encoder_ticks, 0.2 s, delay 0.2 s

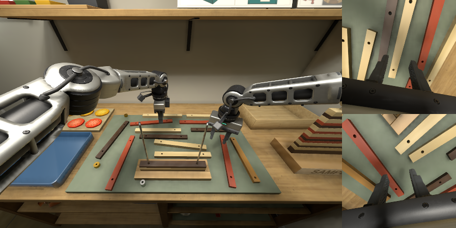R joints 109 40 -126 100 -78 65 81, 457 -206 112, 0 0 -100, 49 87 1, 43. L joints 97 -1 -124 41 -59 74 125, 585 52 120, 0 0 -100, 100 0 0, 43. Torso joints 466. Base. Head 0 38. Camera 127 0 502, 79 0 -61, 0 -100 0
3291,2507,617,3180,1157,2790,2972,43,3155,2036,639,2513,1381,2895,3476,43,466,0,0,2048,2049,2477

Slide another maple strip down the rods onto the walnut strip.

3304,2649,637,3309,1085,2838,2813,43,3154,2035,639,2511,1381,2896,3475,43,466,0,0,2048,2049,2477
